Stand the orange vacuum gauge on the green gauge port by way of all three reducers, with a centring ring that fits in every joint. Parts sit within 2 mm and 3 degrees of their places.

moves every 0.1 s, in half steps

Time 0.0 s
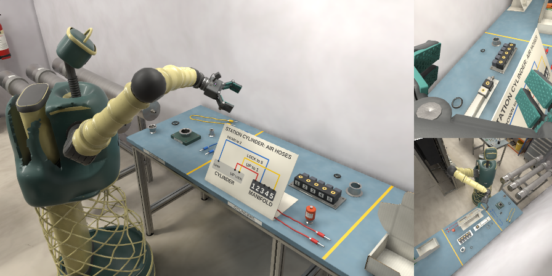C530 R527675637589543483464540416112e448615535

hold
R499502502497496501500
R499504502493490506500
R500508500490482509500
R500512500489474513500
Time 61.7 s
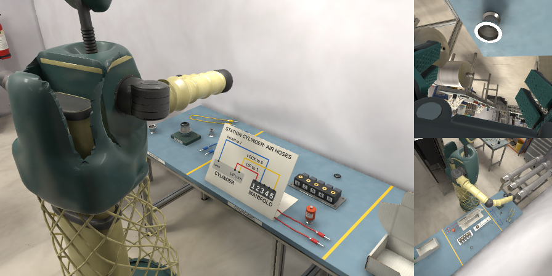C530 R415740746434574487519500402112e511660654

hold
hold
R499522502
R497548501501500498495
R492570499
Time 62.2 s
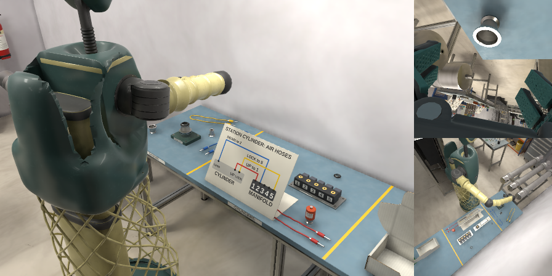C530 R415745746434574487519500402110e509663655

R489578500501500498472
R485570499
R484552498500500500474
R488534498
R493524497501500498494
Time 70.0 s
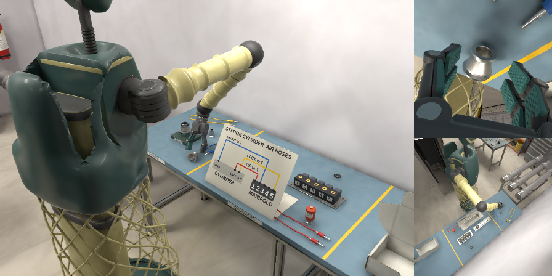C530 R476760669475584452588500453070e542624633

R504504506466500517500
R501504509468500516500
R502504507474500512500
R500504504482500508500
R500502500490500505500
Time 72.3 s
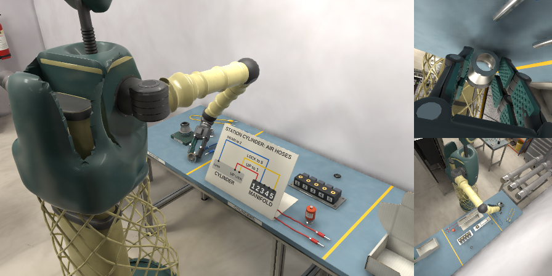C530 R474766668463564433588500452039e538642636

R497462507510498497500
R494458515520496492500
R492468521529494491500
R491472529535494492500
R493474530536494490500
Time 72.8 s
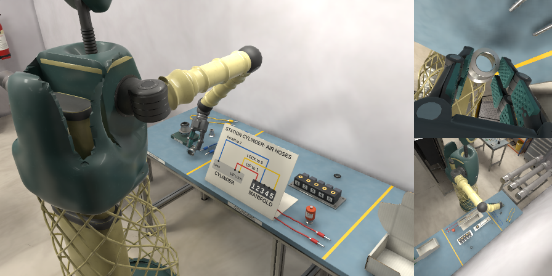C530 R473757674471581449590505457038e540628634

R494476528536494488500
R492478527538494491500
R491478529538494491500
R491478529536494490500
R491478529536494488500
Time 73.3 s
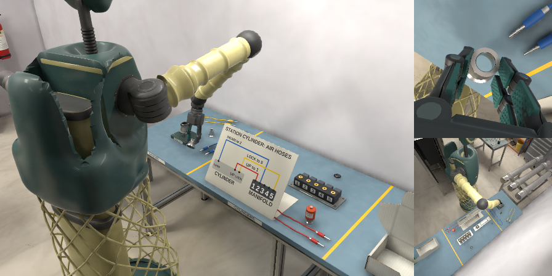C530 R471751681482596478593509464038e539611633

R491480529536492488500
R494480528536492488500e454424519
R494478528536494490500e445422522
R492478527536494490500e442428523
R493480525534494489500
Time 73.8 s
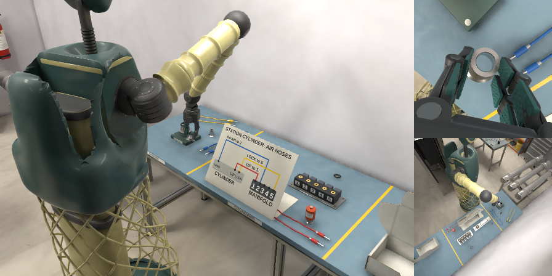C530 R469746689493599511596510473038e527592638

R492482522531494490500
R492482522531494490500e536520477
R493482525533494491500e565552464
R496482528536494490500e567562463
R493480530538494491500e559564467
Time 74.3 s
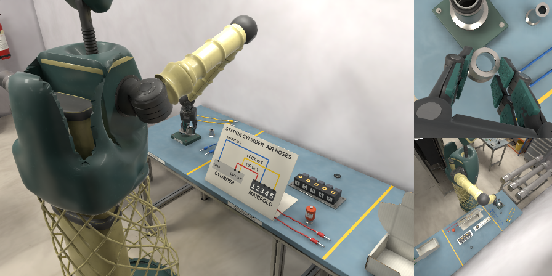C530 R467741695500592540598508482038e533596634

R491480531538494489500
R491478529538494489500
R493480530538494489500
R495482530538494489500
R494486528536494488500
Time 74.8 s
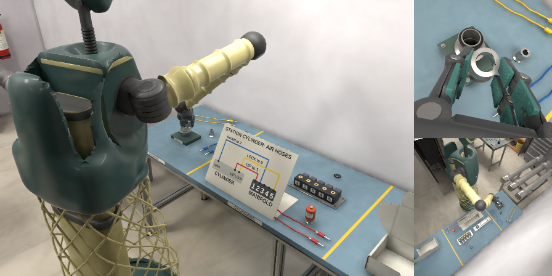C530 R465736703505573568599503490038e543611629

R495492526531496490500
R497506520521498495500
R501514513511498498500
R502508507
hold
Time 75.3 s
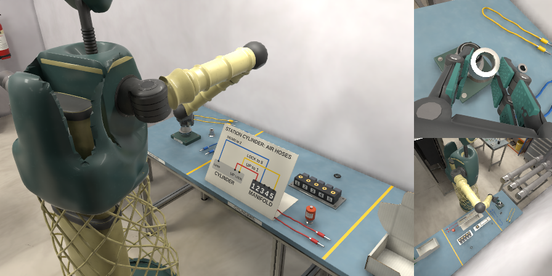C530 R464737707505563578600501493038e545622628

hold
R488490508
R479482518494500498500
R478488519484500498500
R480498514475502497500
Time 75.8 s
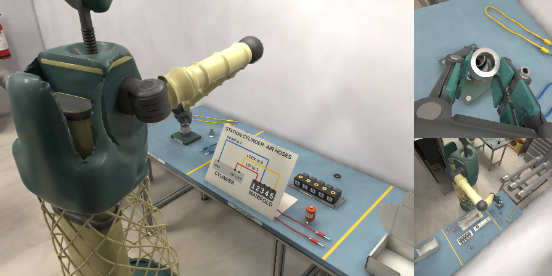C530 R460735710506569572600499492038e541617632

R484502509473502498500e453438536
R489504507475500499500e451440533
R493502506479500499500e461454524
R495500502485500499500e473470516
R496500500
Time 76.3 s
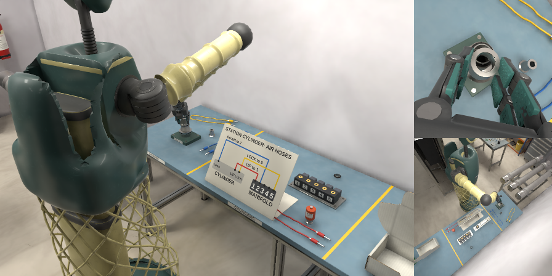C530 R458736712507581559600497492038e530605640

hold
hold
R503504516
R503510531497500501500
R501512532
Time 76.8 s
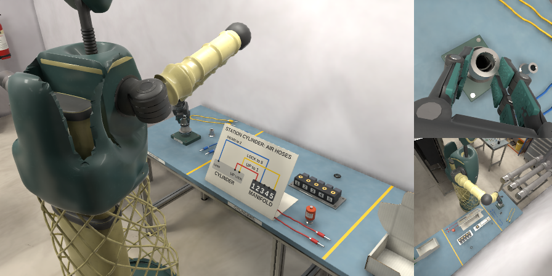C530 R458737716507581558600497492038e528605641

R501510526
R501508515
R502506507
R501506503
R500508500
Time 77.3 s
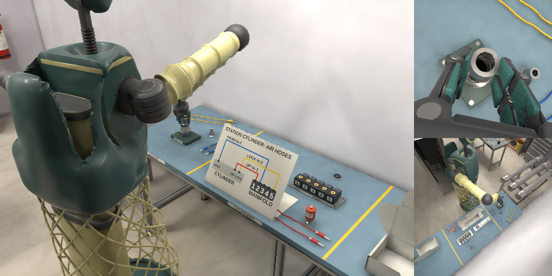C530 R459740719507581558600497493038e527607643

hold
hold
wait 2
R499500497
hold
R498502499500500500517
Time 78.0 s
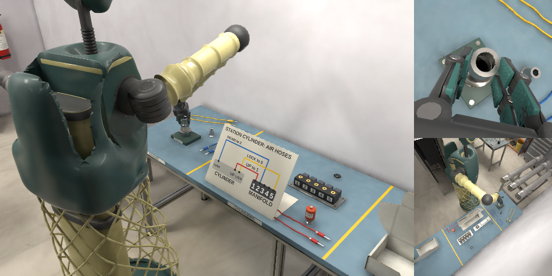C530 R458740719507581558600497492038e527607643

hold
hold
hold
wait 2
R500476496
R504452489
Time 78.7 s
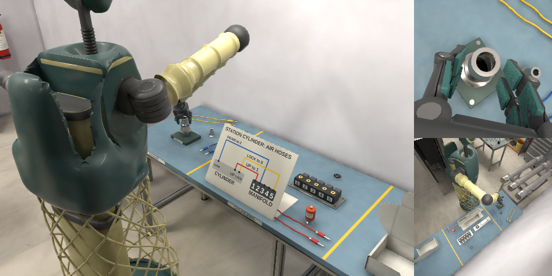C530 R458740719507581558600497492056e527606643

R526440476500504500500e519444466
R553444462500510500500e536446449
R577460454500514500500e548462439
R591480451500516500500e557478434
R597490451500516500500e558488430
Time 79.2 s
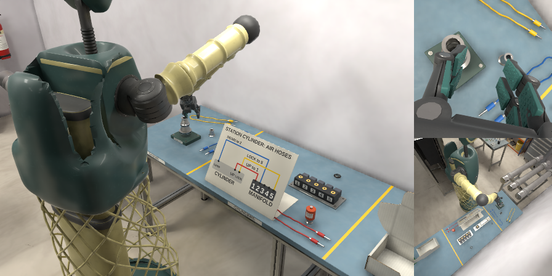C530 R474727709512581557599497483056e538595629

R597490453501516498500e557490427
R597490451501516498500e554492424
R597492451501516498500e552492423
R598494449500516500500e549494420
R595494450502518501500e544494421
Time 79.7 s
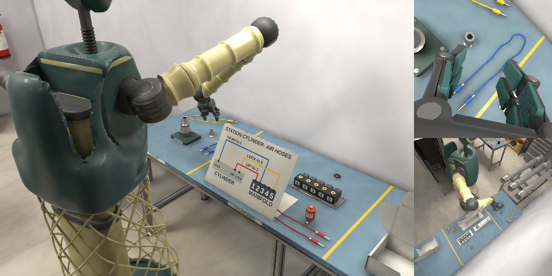C530 R500724695520580556595497469056e553593608

R595494450501518498500e541496419
R595494450501516498500e537496418
R595496450500516500500
R597496451501518498500
R597498451501518498500
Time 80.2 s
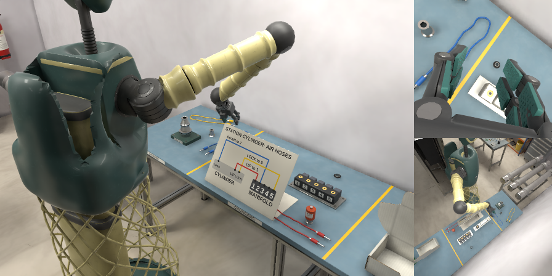C530 R527723682529580553589498455056e563593585

R597498453501516498500
R595498450500516500500
R595498450501518498500
R595498450501518498500e515502426
R597498451501516498500e509498429
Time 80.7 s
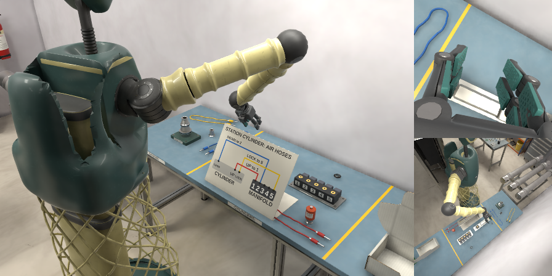C530 R554723669537579549581498441056e569594562

R595502450500516500500
R595504450501518498500
R595504450501518498500
R595510450501516498500
R595514452501516498500
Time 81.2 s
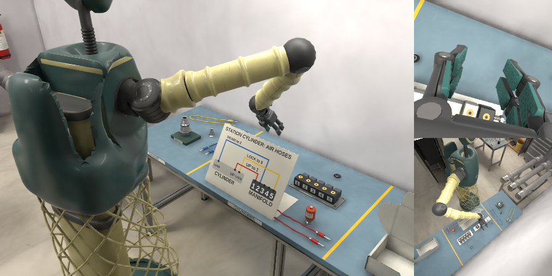C530 R580724655544578543571498430056e571597544

R595518452501518498500
R595520452501518498500
R593526451500516500500e503520474
R590530452500516500500e504520478
R590532452501518498500e504524482
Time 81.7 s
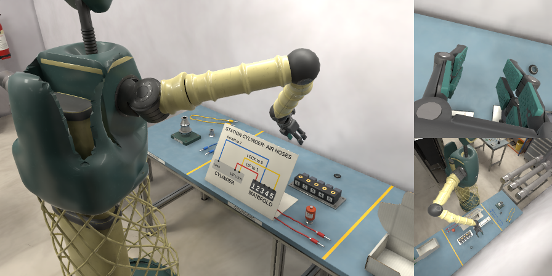C530 R606731642550578537560499420056e572603534

R588536452501518498500e505530487
R588540454501516498500e506530496
R587542455501516498500
R585542455501516498500
R585544455501516498500
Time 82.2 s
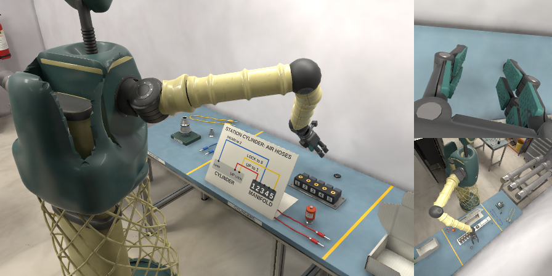C530 R630742630556578529547499412056e574611533

R586544453501518498500
R580546457503516499500
R570546462503514499500
R543542476
R519536490500504500500
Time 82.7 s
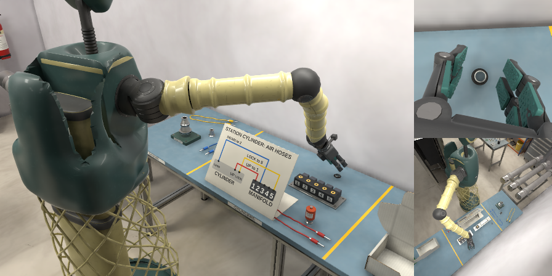C530 R650755619559577523535501406056e575620538

R503520499
hold
hold
hold
hold
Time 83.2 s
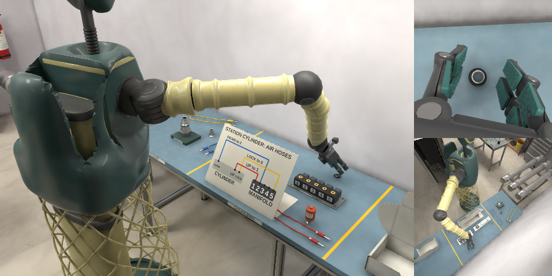C530 R651758619559577522534501406056e576621539

hold
R493496502
R490496503
hold
hold
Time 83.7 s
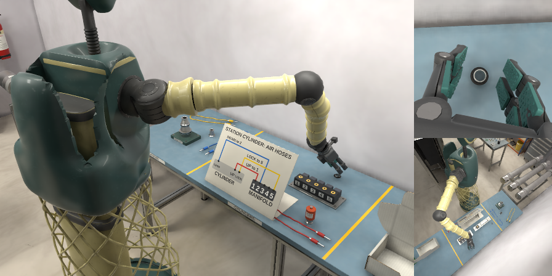C530 R650758619559577522534501406056e576621539

hold
hold
R506516500499500497497
R513530500499500497494
R513534500
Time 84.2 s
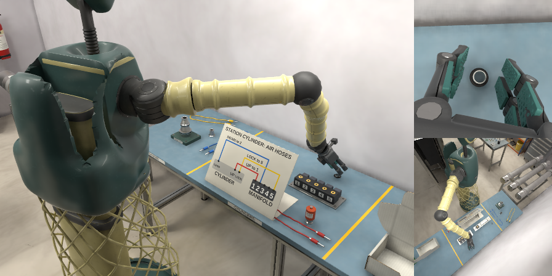C530 R651761620560577522534499406050e576623542

R511528500500500500496
R507520498
R504514500501500498495
R503512499
R501510498
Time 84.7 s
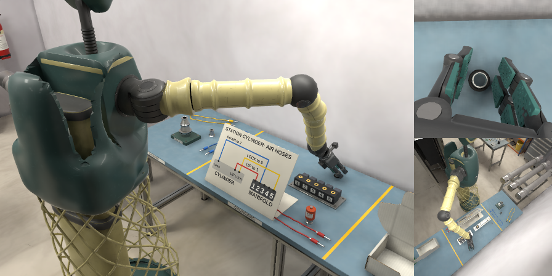C530 R653766620561576521534499406041e576628545

R500506500
hold
hold
R497496501500500500488
hold
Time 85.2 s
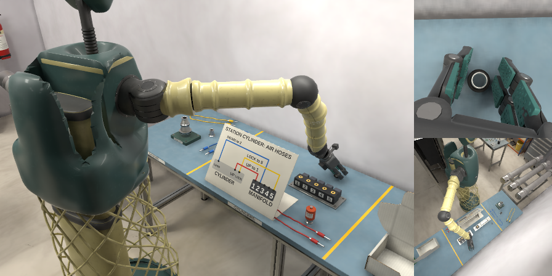C530 R654767620561576522534499406039e576629545

hold
hold
hold
R497496501500500500493
R497498501500500500504
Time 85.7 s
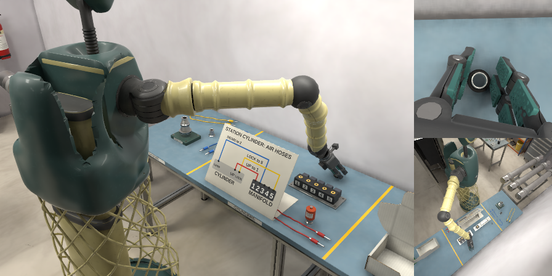C530 R654767620561577521534499406034e576628545

hold
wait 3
R498498499
hold
R501500498
R503500497
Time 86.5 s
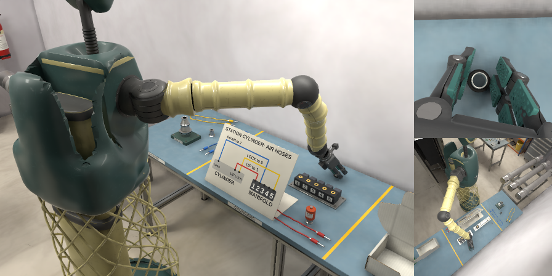C530 R653767620561577522534500406034e576628545

hold
hold
hold
R492478505500498500500e499482497
R484460515500496500500
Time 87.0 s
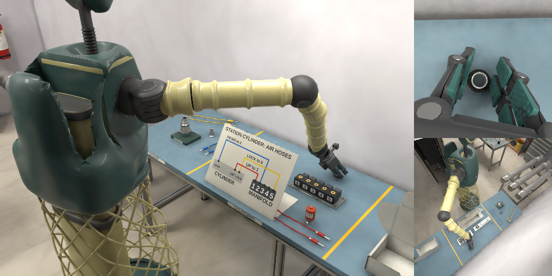C530 R653765620561576522535500406034e576627545

R461458537500492500500
R438468558500488500500
R424476572500486500500
R420480577500484500500
R419480579500484500500
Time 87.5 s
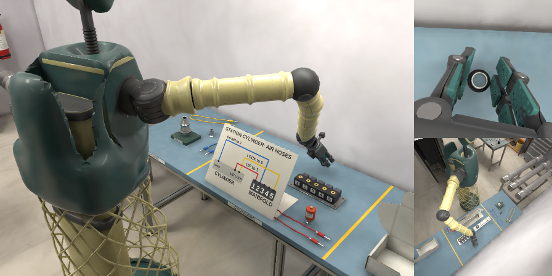C530 R638757635558576529545499411034e576621546

R420482577500484500500e498486535
R419482574500484500500e497486537
R419484574500484500500e496488539
R418484572500484500500e495488541
R419484568502484501500
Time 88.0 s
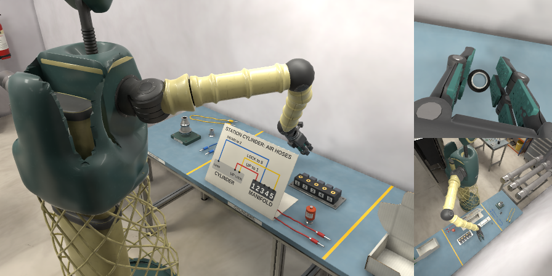C530 R616753655554576536557499418034e575617557

R418484566501484503500
R417484563499484502500
R412482563500482500500
R409480562500484500500
R406480559500484500500
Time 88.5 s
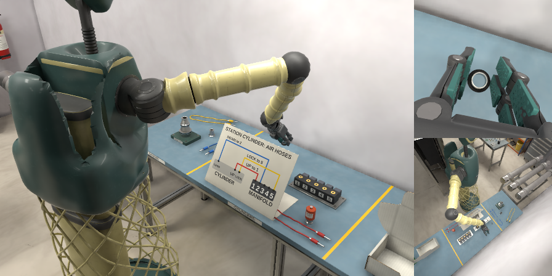C530 R593748672547576544569499428034e573614567

R404480556500484500500e488486549
R406484552502484501500e488484545
R406484552502484501500
R405482550500484500500
R403480549500484500500
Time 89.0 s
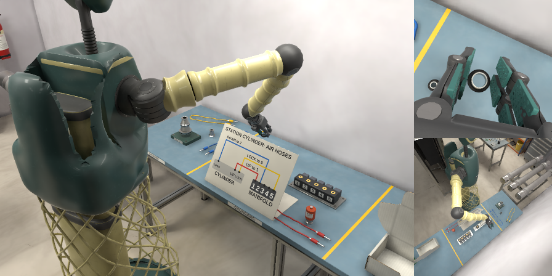C530 R567744686540576551579499438034e569610580

R401482549500484500500
R403482549500484500500
R403482547500484500500e477486556
R400482544500482500500e475486557
R399482541500482500500e473486556
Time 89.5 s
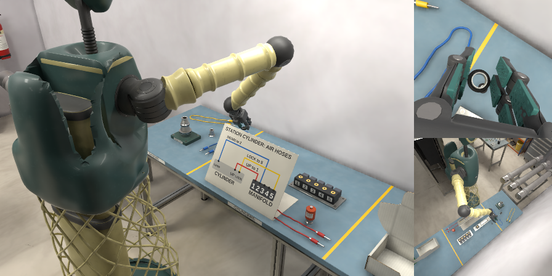C530 R541739699532576556587499451034e563607595

R398482539500484500500e470488557
R397482536499484502500e469488555
R398482534499484502500e466488556
R396482532500484500500e467490554
R395482529502484501500e465492553
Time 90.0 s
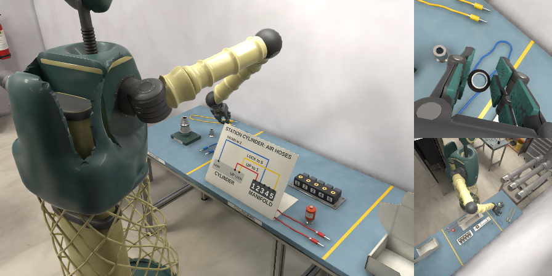C530 R513734708524576560594499465034e555604610

R395484525502484501500
R395482523500484500500
R394484520500484500500
R394484520500484500500
R392484520500484500500e452488555
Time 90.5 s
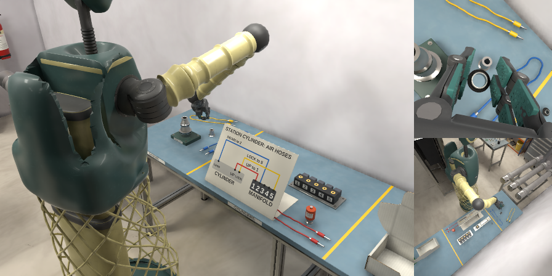C530 R485730714515576563598499479034e544602625

R392482520500482500500e448486553
R397486519500484500500e449490551
R408492519499486502500e453498546
R435504519499490502500e465510536
R467516513500494500500e481518523
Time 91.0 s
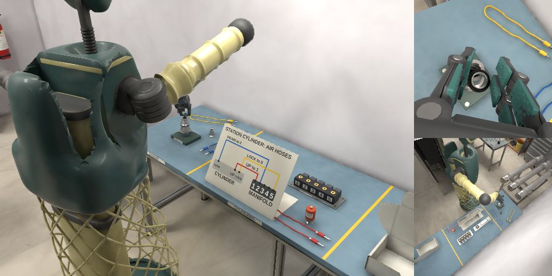C530 R461727719507576564600499491034e531600638

R488514508e494516511
Re502506501
hold
hold
R501506513
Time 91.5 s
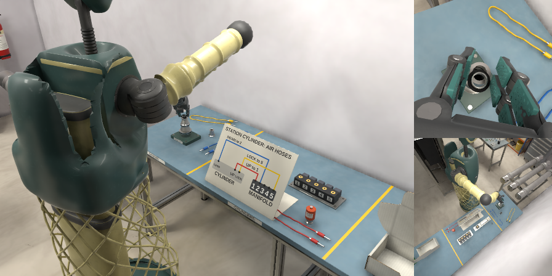C530 R458729720506576565600499493034e530602639

R504512525499500502500
R503512520
R500510511
R499508502
R500508500
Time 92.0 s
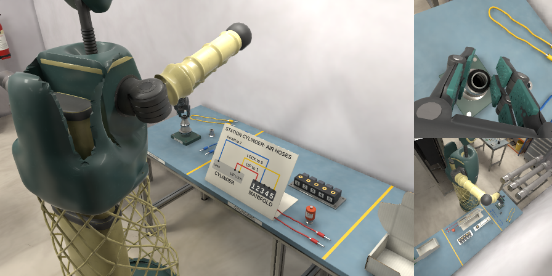C530 R459732725505577564600500493034e529605641

R500506500
hold
hold
R500500500498500499517
hold
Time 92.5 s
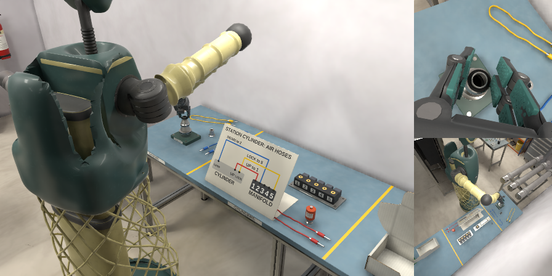C530 R459733724505577564600500493043e529606641

hold
hold
hold
hold
R498478493e498476495
R507460486e504460484
